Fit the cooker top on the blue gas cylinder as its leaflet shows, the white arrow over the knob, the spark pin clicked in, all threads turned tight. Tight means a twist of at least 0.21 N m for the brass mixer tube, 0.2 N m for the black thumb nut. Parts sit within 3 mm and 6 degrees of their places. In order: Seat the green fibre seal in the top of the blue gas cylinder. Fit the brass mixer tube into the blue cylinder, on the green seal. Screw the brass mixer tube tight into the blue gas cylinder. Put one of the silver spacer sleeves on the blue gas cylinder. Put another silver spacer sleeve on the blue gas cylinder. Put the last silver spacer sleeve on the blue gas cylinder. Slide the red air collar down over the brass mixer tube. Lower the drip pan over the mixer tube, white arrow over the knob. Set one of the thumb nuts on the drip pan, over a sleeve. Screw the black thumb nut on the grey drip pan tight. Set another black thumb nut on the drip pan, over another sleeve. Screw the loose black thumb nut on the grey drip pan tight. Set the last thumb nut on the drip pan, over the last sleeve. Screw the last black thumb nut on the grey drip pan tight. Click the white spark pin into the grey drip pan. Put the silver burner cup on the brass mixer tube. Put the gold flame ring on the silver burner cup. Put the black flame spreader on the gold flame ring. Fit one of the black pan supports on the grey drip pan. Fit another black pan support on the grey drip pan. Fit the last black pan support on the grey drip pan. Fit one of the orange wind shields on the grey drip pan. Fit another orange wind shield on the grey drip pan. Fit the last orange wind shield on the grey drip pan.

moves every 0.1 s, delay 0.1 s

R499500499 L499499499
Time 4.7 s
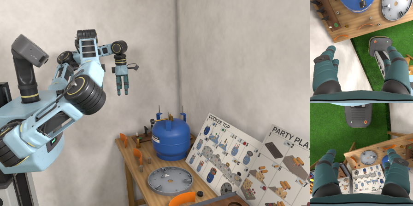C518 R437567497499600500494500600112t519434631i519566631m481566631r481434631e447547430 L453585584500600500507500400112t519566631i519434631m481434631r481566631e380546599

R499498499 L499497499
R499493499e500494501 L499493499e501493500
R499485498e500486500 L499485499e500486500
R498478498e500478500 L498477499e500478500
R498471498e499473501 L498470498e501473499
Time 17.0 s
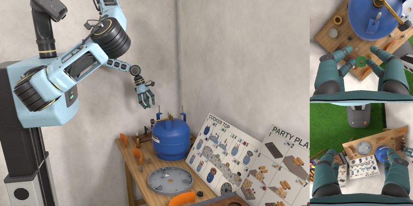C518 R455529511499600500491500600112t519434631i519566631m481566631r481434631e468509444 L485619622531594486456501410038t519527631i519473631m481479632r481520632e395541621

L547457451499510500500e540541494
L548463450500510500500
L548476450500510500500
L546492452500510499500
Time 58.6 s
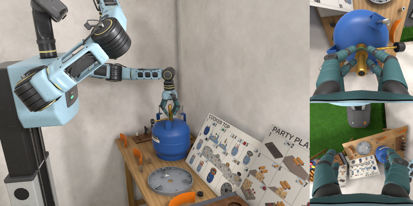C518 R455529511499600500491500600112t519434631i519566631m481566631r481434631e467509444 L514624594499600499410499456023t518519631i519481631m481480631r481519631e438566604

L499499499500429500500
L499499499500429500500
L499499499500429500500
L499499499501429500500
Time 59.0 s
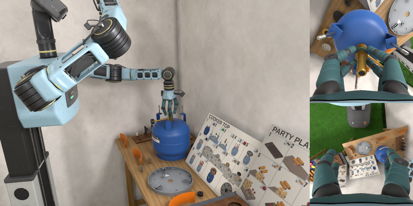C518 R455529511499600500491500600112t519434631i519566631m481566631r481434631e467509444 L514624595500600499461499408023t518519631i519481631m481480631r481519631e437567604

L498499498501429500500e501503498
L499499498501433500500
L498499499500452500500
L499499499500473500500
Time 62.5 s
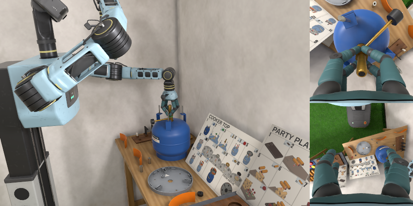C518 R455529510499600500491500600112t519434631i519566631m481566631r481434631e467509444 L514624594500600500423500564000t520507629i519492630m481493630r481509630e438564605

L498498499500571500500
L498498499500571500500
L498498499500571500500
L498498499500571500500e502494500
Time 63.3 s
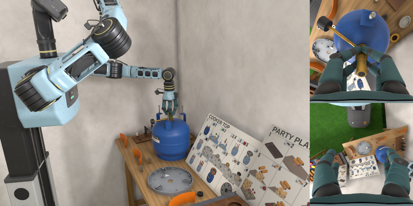C518 R455529510499600500491500600112t519434631i519566631m481566631r481434631e467509444 L514624594500600500567500574000t520507629i519492630m481493630r481509630e438562605

L499498500501571500500
L499498500501559500500
L499498499500537500500
hold
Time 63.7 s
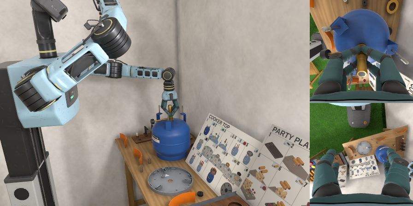C518 R455529510499600500491500600112t519434631i519566631m481566631r481434631e467509444 L514625594500600500599500515000t520507629i519492630m481493630r481509630e438562605

L499498499500505499500
Lt499496498i500512494m500511494r500488494
hold
hold
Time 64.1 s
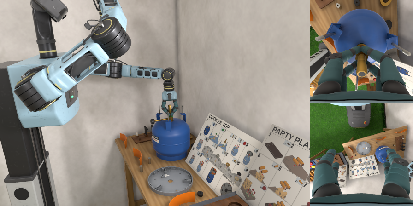C518 R455529511499600500491500600112t519434631i519566631m481566631r481434631e467509444 L514625594500600500600500500000t520507629i519492630m481493630r481509630e438562605

Lm500511495r500488495
L499498500500499500500t499499500i500507497m500506497r500493497
Lt499506501i500497500m500496500r500503500
L499498499500500500500t499511502i500490501m500489501r500509501
Lt499512502i500489501m500488501r500510501
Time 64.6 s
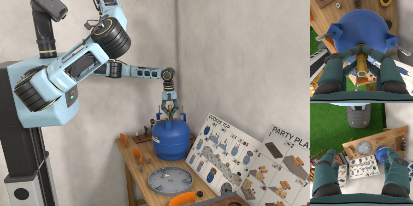C518 R455529510499600500491500600112t519434631i519566631m481566631r481434631e467509444 L514624594500600500600500501003t520509629i519490630m481491630r481510630e438562605

L499498499500497500500t499510501i500489501m500489501r500510501
L499499499500478500500i500494500r500505500
L499499499500457500500t499500500i500499500m500498500r500501500e501499499
L499499499500440500500m500501500
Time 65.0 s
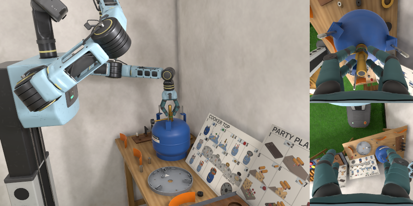C518 R455529511499600500491500600112t519434631i519566631m481566631r481434631e467509444 L514624594500600500598500520025t519521631i519479631m481479631r481520631e438562605

L499499499500433500500t500498500
L499499499500431500500
L499499499500431501500
L499499499500430501500
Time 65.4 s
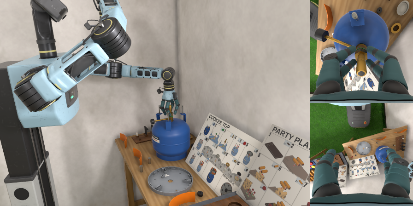C518 R455529511499600500491500600112t519434631i519566631m481566631r481434631e467509444 L514624595500600500564500577023t519519631i519481631m481481631r481519631e438562605

L499499499500430500500
L498500498500430500500e501501499
L498499498500431500500
L499499499500431500500
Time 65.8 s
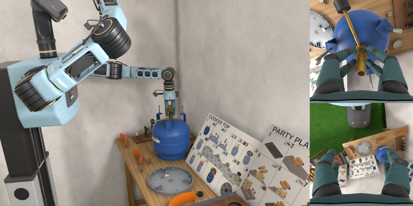C518 R455529511499600500491500600112t519434631i519566631m481566631r481434631e467509444 L514624594500600500481500598022t519519631i519481631m481481631r481519631e438563605

L499499499500431500500
L499499499500430500500
L499499499500430500500
L499499499500430500500
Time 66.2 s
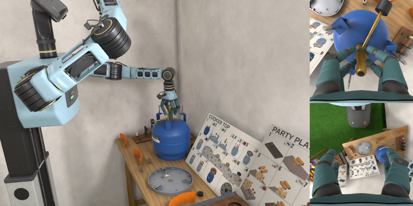C518 R455529511499600500491500600112t519434631i519566631m481566631r481434631e467509444 L514624594500600500423500563022t519519631i519481631m481481631r481519631e438564605

L499499499500431500500e501502498
L498499499500431500500
L499499499500430500500
L499499499500430500500
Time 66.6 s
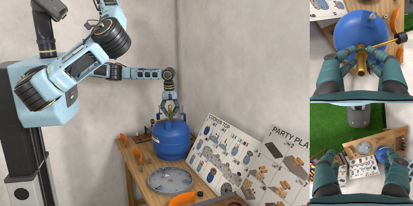C518 R455529511499600500491500600112t519434631i519566631m481566631r481434631e468509444 L514624594500600499402500480022t519519631i519481631m481481631r481519631e438565604

L499499499500430500500
L499499499500431500500
L499499499500431500500e501503498
L499499499500431500500
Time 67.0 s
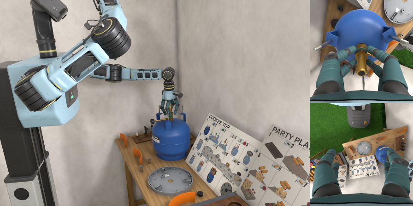C518 R455529511499600500491500600112t519434631i519566631m481566631r481434631e468509444 L514624595500600499438500422022t519519631i519481631m481481631r481519631e437567604

L498499499500430500500
L498499498501430500500
L498499498501434500500
L499499499500452500500
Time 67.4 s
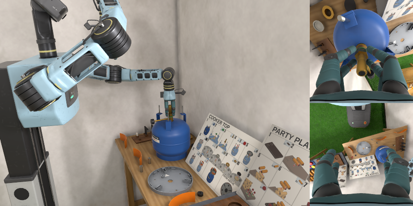C518 R455529511499600500491500600112t519434631i519566631m481566631r481434631e468509444 L514624594500600500521500402022t519519631i519481631m481481631r481519631e437569603

L499499499
L499499499500490500500
L499499499
hold
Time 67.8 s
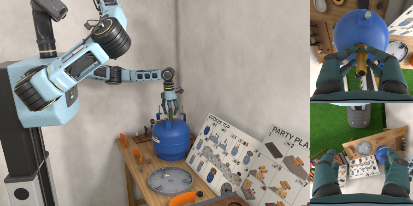C518 R455529511499600500491500600112t519434631i519566631m481566631r481434631e468509444 L514624594500600500543500410022t519519631i519481631m481481631r481519631e437569603

hold
Lt500495500i500505500m500505500r500495500
hold
Lt500495500i500505500r500495500
Lt500495500i500505500m500505500r500495500
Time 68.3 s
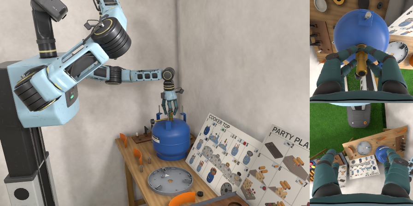C518 R455529511499600500491500600112t519434631i519566631m481566631r481434631e468509444 L514624595500600500543500410014t519515631i519485631m481485631r481515631e437569603

Lt500495500i500505500m500505500r500495500
Lt500499500i500505500r500495500
Lt500499499i500502499m500501499r500498499
Lt500494497i500510496m500508496r500491496
Lt500488495i500517492m500516493r500484492
